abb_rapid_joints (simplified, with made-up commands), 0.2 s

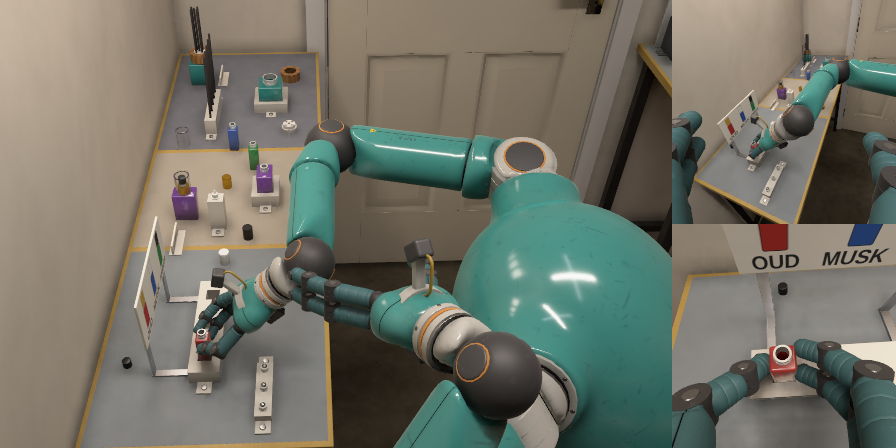R joints 116 31 -72 110 -134 91 -3, 534 99 67, 69 17 -71, 26 -97 1, 16, tips 0 -17 145, 12 16 146, -12 16 146. L joints 80 81 49 138 -57 95 -55, 271 204 374, 64 -69 -33, -76 -62 -17, 126, tips 0 75 145, 12 -74 147, -12 -74 147. Torso joints 359. Base. Camera 164 754 937, 18 -73 -66, -97 -24 0
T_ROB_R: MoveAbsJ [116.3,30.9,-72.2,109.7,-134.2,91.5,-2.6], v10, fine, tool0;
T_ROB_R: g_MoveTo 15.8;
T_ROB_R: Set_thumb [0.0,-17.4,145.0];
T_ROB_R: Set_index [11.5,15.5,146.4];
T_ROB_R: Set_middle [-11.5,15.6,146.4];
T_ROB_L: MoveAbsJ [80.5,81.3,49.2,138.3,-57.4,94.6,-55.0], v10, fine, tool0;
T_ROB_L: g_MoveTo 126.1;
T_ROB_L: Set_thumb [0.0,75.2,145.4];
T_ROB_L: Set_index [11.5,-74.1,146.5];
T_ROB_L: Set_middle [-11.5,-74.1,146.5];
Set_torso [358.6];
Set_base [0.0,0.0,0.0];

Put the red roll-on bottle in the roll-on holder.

T_ROB_R: MoveAbsJ [115.1,30.6,-73.4,110.0,-135.8,91.0,-1.8], v80, fine, tool0;
T_ROB_R: g_MoveTo 1.3;
T_ROB_R: Set_thumb [0.0,-3.6,139.5];
T_ROB_R: Set_index [11.5,5.1,142.9];
T_ROB_R: Set_middle [-11.5,5.2,142.9];
